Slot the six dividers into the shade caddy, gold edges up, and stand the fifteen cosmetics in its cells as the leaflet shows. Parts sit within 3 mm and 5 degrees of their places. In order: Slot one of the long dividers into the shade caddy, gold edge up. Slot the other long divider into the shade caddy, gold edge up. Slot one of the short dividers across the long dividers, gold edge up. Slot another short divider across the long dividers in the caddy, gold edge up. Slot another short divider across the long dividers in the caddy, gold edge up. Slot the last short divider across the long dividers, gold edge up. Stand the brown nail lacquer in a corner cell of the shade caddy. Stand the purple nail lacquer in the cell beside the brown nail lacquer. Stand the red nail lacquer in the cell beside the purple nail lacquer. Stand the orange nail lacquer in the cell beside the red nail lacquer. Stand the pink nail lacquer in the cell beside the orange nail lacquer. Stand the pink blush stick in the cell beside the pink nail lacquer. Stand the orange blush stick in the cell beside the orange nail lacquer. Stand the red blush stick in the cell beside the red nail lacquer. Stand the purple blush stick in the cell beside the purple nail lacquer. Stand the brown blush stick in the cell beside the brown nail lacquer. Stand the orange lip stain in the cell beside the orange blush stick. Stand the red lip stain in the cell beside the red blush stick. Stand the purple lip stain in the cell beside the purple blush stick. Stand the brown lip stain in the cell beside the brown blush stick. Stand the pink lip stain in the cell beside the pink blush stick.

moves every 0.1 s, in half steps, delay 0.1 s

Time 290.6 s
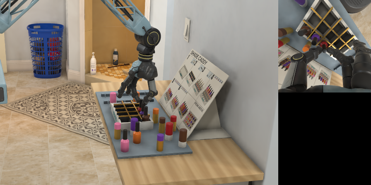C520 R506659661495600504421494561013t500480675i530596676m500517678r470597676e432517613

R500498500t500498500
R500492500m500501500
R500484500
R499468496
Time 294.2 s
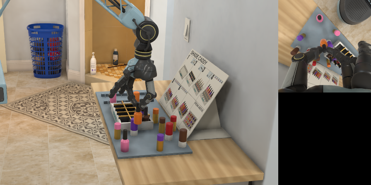C520 R502641613495600504421494561010t500482675i530608670m500515678r470608670e413508590

R503450598i500492505r500492505
R503462601
R502470604
R502478607
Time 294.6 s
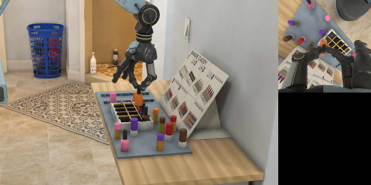C520 R502631633495600504421494561010t500482675i530600675m500515678r470600675e412503599

R503486608500500500500
R503498608
R502510607
R502530597
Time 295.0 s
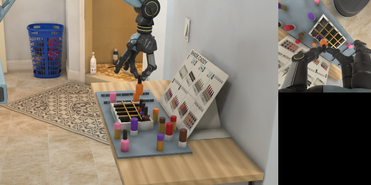C520 R503629656495600503421494561010t500482675i530599675m500515678r470599675e415503609

R500548582
R502560556
R501562530
R500552510e527524498
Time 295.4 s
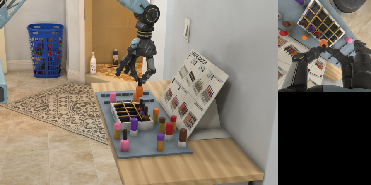C520 R503637670494600503421493561010t500482675i530599675m500515678r470599675e423508617

R498540501
R499520498
R500506500
hold
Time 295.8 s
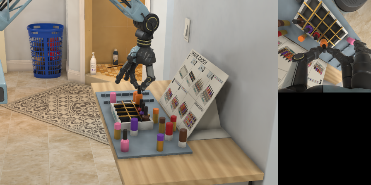C520 R503646672495600504421493561010t500482675i530599675m500515678r470599675e428512617

hold
R500516500
R500536500
R500550500
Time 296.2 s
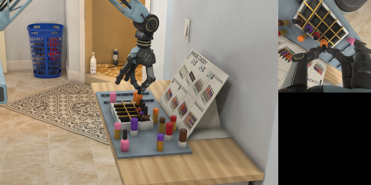C520 R503648672495600504421494561010t500482675i530599675m500515678r470599675e428513617

R500548500
R499536498
R500524500
hold
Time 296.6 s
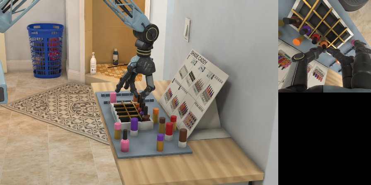C520 R504657672495600504421493561010t500482675i530599675m500515678r470599675e433517617

hold
hold
hold
R500504500t500508497m500488495
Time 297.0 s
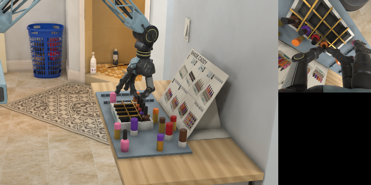C520 R503658672495600504421494561010t500482675i530599675m500515678r470599675e433518618

Rt500503499m500496499
R500504500t500499500m500501500
hold
Rt500499500
